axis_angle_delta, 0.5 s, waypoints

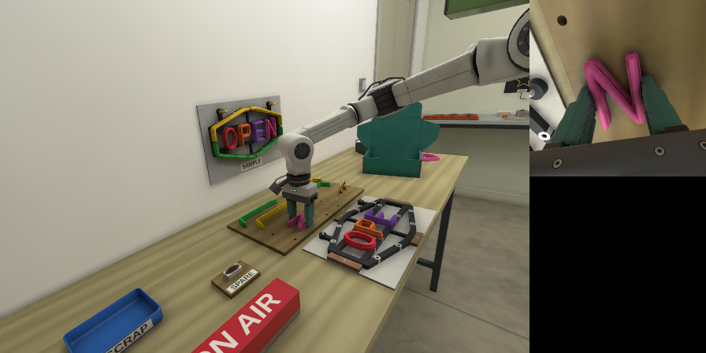R 785 114 14, 0 0 -100, 100 -1 0, 51. Base. Camera 391 653 396, 66 -67 -33, -73 -68 -9

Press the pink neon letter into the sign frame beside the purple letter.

position: -0.1 0.0 3.0; rotation: -0.03 -0.05 1.00 0.3; gripper: 4.1
base: 0.0 0.0 0.0
